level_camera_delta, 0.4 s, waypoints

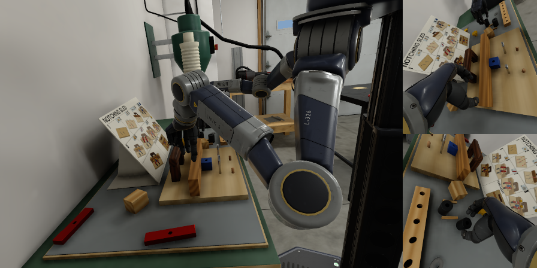R -43 354 1051, 0 100 0, -52 0 -85, 44, tips 15 17 124, 24 76 126, 7 76 126, -10 40 66, -21 39 60. L -65 262 578, 0 100 0, 43 0 -90, 49, tips 15 -15 124, 24 -79 126, 7 -79 126, -10 -41 66, -21 -40 59. Base. Camera 417, -4 33 94, 99 11 0

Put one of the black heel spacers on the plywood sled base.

R500512500500500500487t500506500i500493500m500493500r500500500l499500500 L500500500500500500501t500499500i500500500m500500500r500500500l500500500
